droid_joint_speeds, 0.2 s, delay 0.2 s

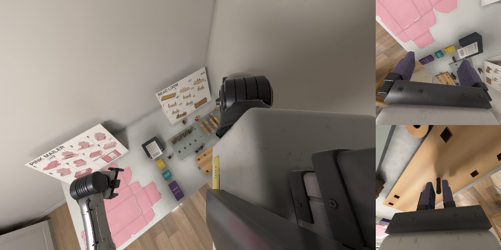R joints -16 48 -90 103 -19 -56 7, -94 -243 67, 0 0 -100, -100 -6 0, 19. L joints 51 13 -69 87 51 -97 65, 497 5 328, 0 0 -100, 0 -100 0, 94. Torso joints 731. Base. Head -86 69. Camera 164 -56 974, 3 -36 -93, -100 -7 0

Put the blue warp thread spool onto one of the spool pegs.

[0.33, 0.49, -0.34, 0.00, -0.11, 0.43, -1.02, 0.57, 0.00, 0.01, 0.00, 0.01, 0.00, -0.01, 0.00, 0.00, 0.000, 0.000, 0.000, 0.00, 0.00, 0.00]
